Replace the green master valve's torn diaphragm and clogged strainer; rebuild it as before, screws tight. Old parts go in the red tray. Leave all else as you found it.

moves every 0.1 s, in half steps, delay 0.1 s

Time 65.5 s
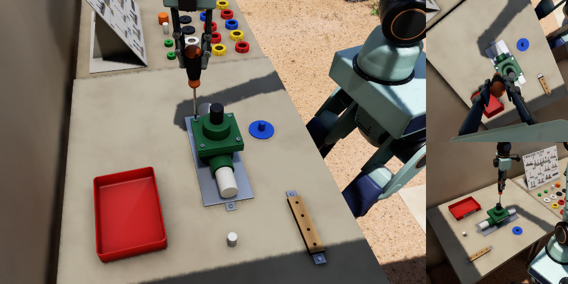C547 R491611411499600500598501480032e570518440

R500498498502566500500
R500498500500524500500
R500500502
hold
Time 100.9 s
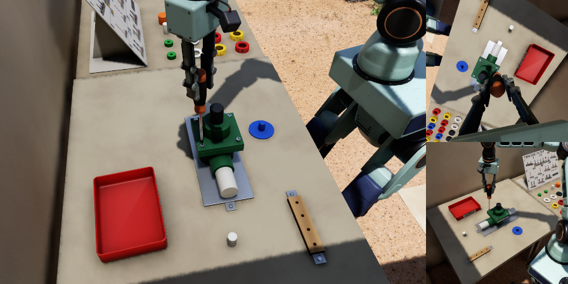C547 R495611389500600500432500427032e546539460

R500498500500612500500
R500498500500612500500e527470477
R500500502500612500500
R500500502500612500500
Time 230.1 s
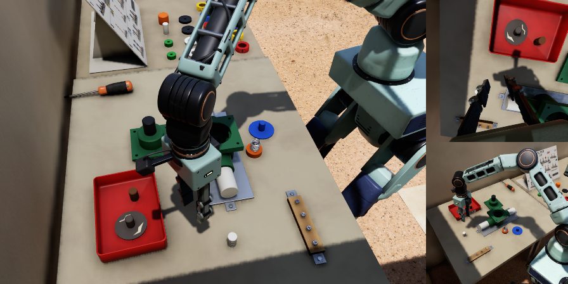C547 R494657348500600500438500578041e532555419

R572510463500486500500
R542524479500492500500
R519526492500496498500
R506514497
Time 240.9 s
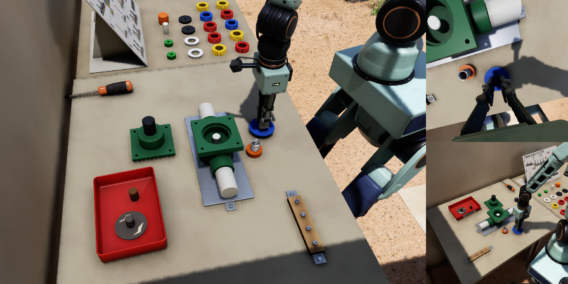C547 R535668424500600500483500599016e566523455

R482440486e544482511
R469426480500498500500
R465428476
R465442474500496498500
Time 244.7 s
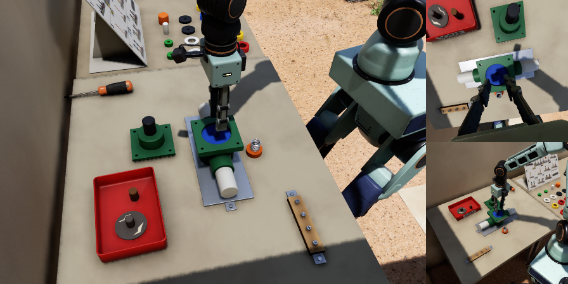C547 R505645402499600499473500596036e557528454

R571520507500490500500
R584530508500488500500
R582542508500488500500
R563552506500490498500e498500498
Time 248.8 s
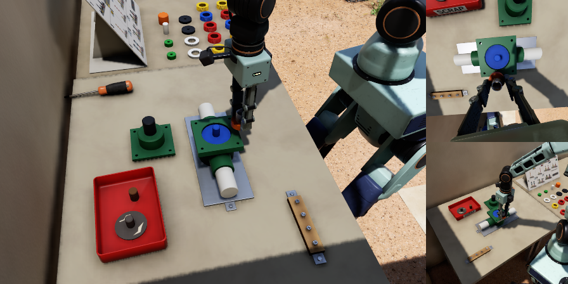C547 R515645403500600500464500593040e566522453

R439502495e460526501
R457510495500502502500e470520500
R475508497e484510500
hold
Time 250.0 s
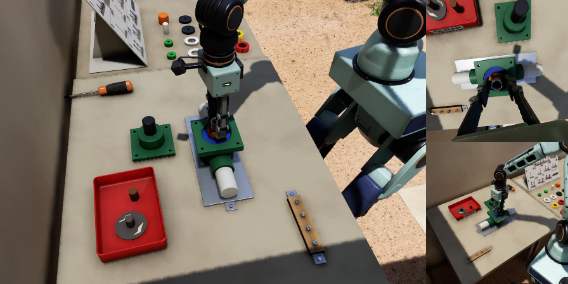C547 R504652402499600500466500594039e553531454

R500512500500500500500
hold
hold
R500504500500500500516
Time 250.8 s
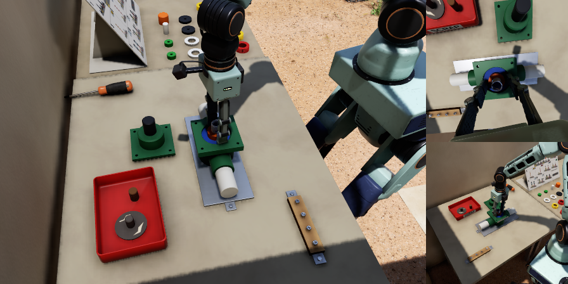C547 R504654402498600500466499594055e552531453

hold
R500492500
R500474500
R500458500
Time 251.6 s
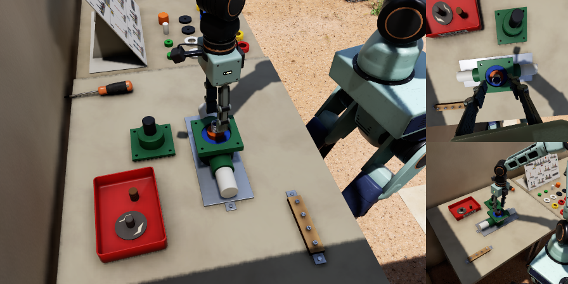C547 R503645402498600500466499594056e557528454

R439490513500506498500e469526510
R415502516500508500500e452538506
R408510519500510500500
R404510520500510500500
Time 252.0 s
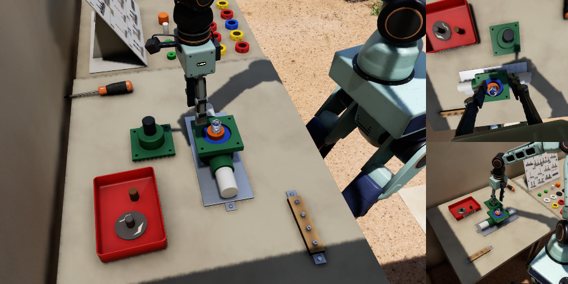C547 R492641405499600500470500595056e552532456

R402510520500510500500
R406512520500510502500
R416514518500510502500
R433520514500508502500
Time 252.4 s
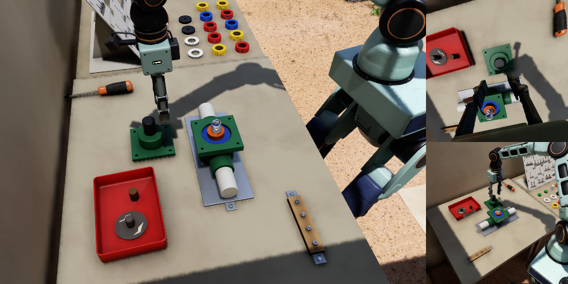C547 R469644410500600499478501598056e540544454

R461528507
R484524502
R496512500
hold
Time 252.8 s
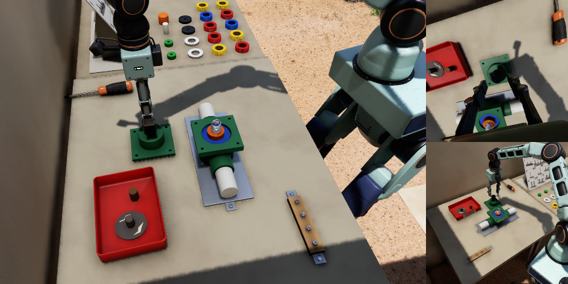C547 R461649412500600500481501598056e534551452

hold
hold
R498514500e495512507
R498532500
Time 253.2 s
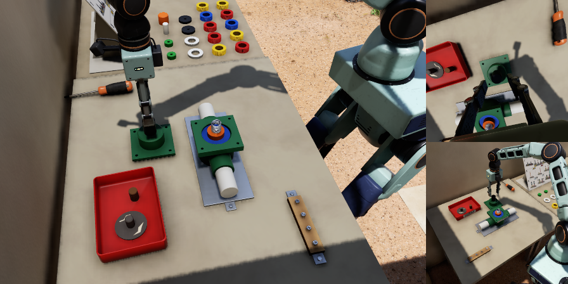C547 R461649412499600500481500598056e534551452

R500542500498500498500
R502544498
R500538500
R500528500
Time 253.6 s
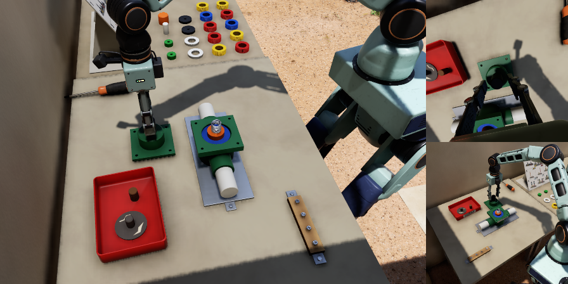C547 R461656412500600499481501598056e532556453

R500514500
hold
hold
R500500500500500500460
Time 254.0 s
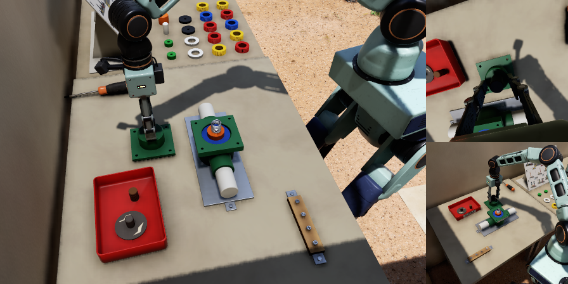C547 R461660412500600499481501598056e531557453

R500500500500500500460
R500500500500500500460
R500498500500500500460
R500498500500500500468
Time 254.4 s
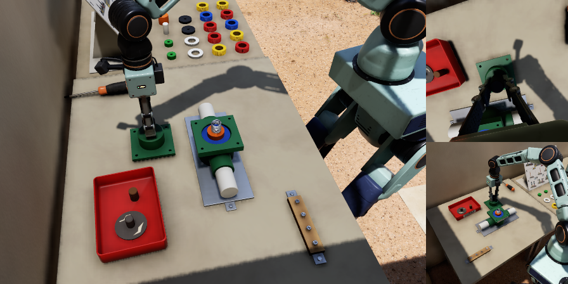C547 R461661412500600499481501598031e531557453

hold
hold
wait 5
R500486498
R500472498
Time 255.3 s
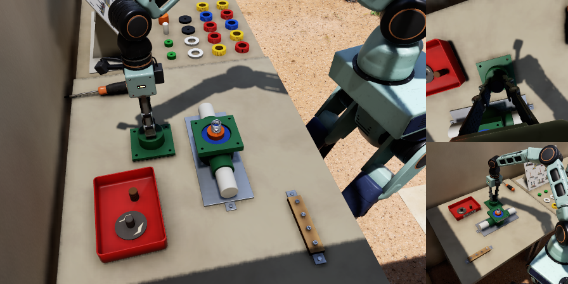C547 R461660412500600499481501598031e531557453

R504456500
R514444498
R534426494e533452508
R551412490e546438511
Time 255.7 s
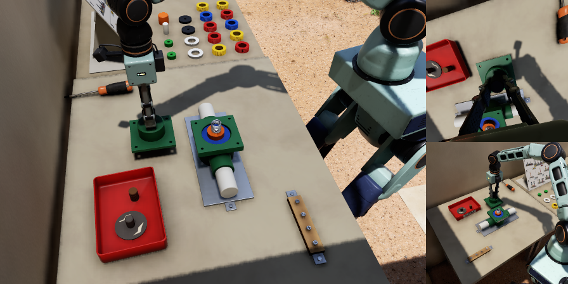C547 R463650411500600499481501598031e534552453

R567410488e558430509
R577420485e563430506
R590438481500500500500e569432504
R600456478
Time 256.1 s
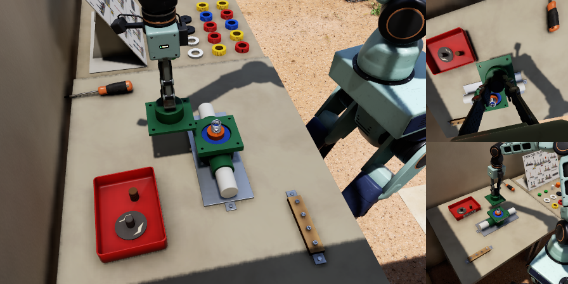C547 R478632408499600499481501598031e546538455

R604474477
R598490480
R575502485
R547508490500498500500
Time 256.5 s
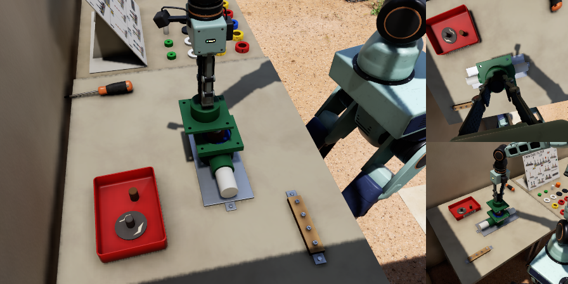C547 R497628403499600499481501598031e562524454

R522508495
R508502499500500498500
R500498500
hold
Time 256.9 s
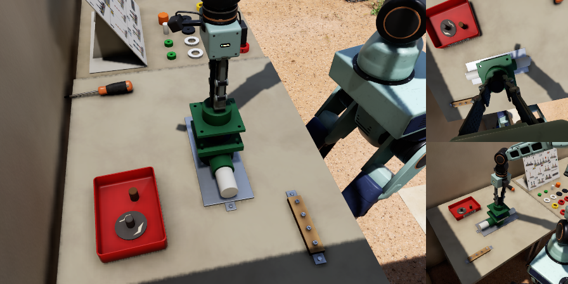C547 R504629402499600499480501598031e566522452

hold
hold
R500500500
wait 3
R500512500
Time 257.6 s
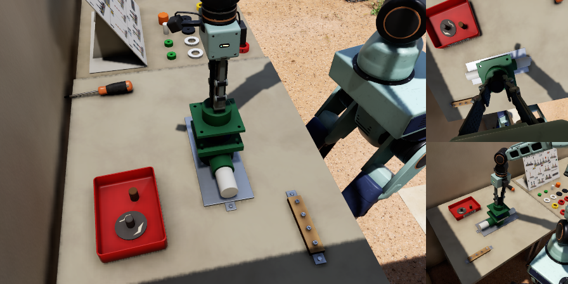C547 R504630402499600499480501598031e566522453

R498524500500502500500e483510506
R498536500e479514507
R500538500
R502534500
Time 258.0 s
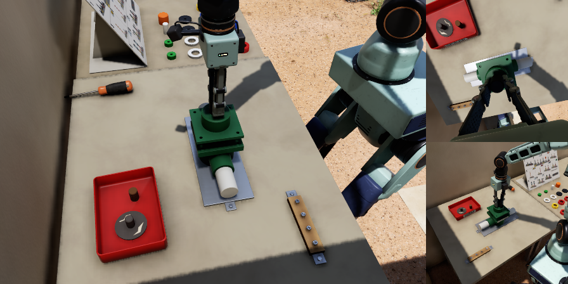C547 R503636402500600499481501598031e563524453

R500524500
R500518500
R500516500
R502510500
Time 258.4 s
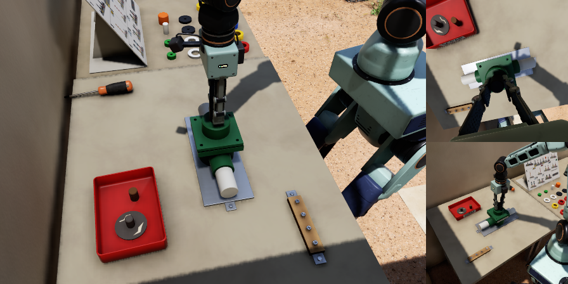C547 R503641402499600499481501598031e560526453

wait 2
R502502500
R502500500
hold
R502500500500500500524
hold
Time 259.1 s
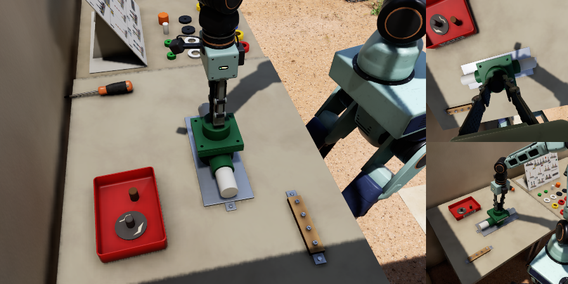C547 R503641402499600499481501598031e559526453

hold
hold
hold
hold
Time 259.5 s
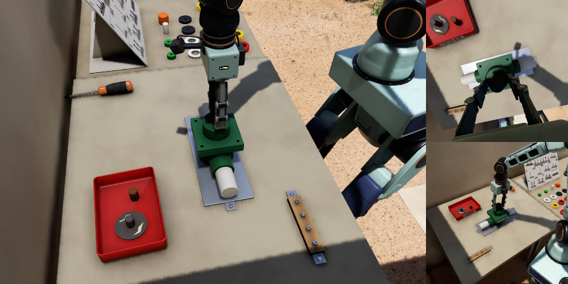C547 R504641402499600499481501598055e559526453

R500498500
R500484500
R500468500
R500460500
R500462500
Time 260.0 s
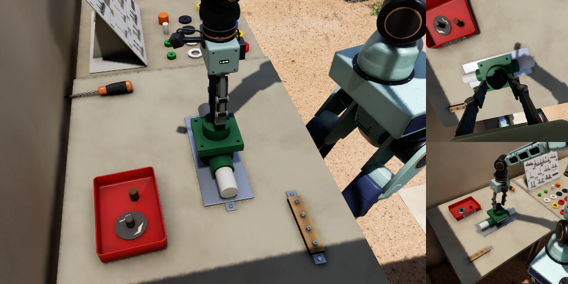C547 R504638402499600499481501598055e561525453

R500464500
R503466496500498500466e512494503
R512480484500496498500
R521496473500494498500
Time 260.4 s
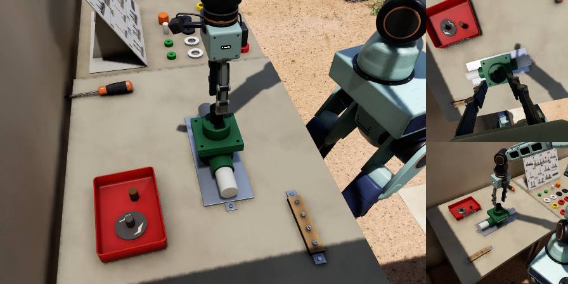C547 R504629401499600499480501598053e565522453

R535502455500490500500
R548504444500486500500
R551514439502486500500
R547528440502488500500
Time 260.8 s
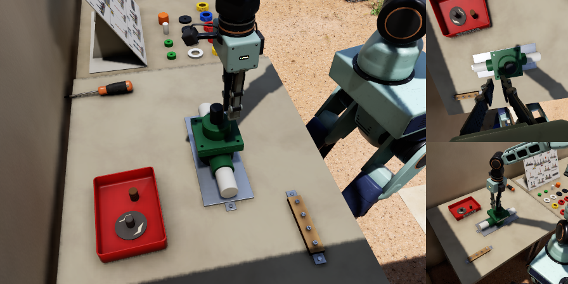C547 R512630391500600499472501596021e566521449

R549540438500486500500e475510475
R554548433500484500500e468516472
R556550431500484500500
R558552429500484500500
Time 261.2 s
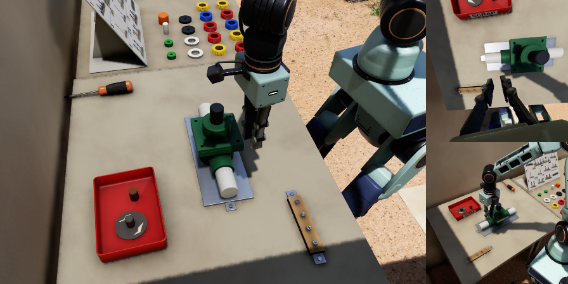C547 R523639377500600500462500592021e562523443

R558550429500484500500
R560550428500484498500
R558550429498484498500e467530442
R556550431498484500500e470534437
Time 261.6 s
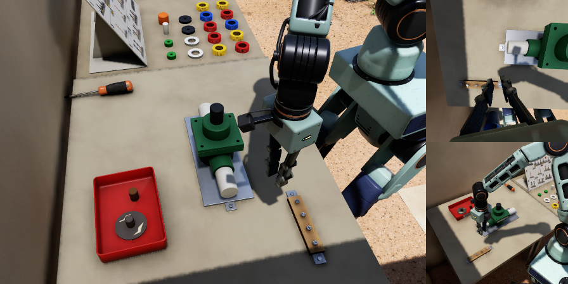C547 R534649363500600501452499588021e555528430

R556552431500482500500e475534430
R556550431500484500500e481536426
R554546433498484500500e487536429
R549542442498486500500e494534436
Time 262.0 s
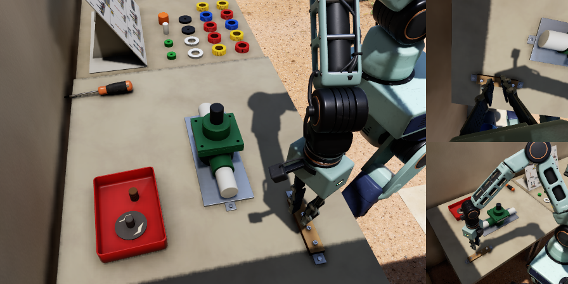C547 R547661346500600501441499580021e549536415

R535532457500490500500e496526452
R521522473500494500500
R509522489
R504528498
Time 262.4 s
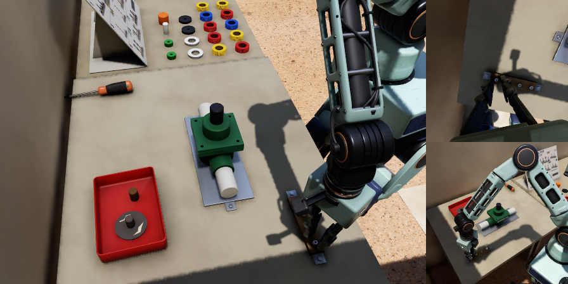C547 R554668337500600501435499576021e548542404

R500520500
hold
hold
R500500500498500500479
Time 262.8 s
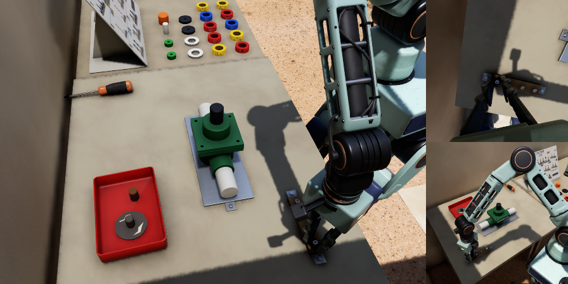C547 R554671337500600501435499576021e547544402

hold
R500500500500500500500
hold
hold
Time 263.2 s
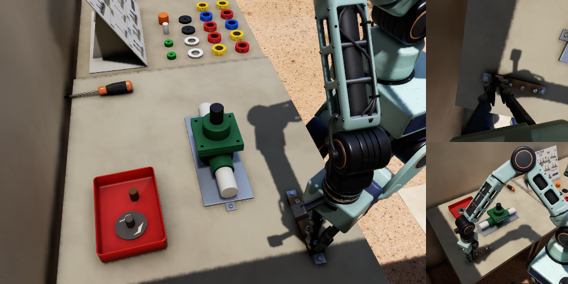C547 R554671337500600500435500576010e547543402

hold
hold
hold
R500482500
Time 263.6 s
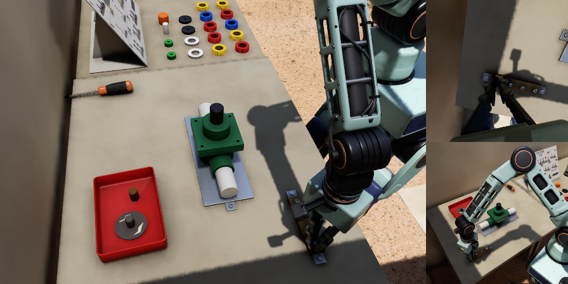C547 R554671337500600501435499576009e547543402

R498466502
R493456511
R487458522
R472462550e501472558
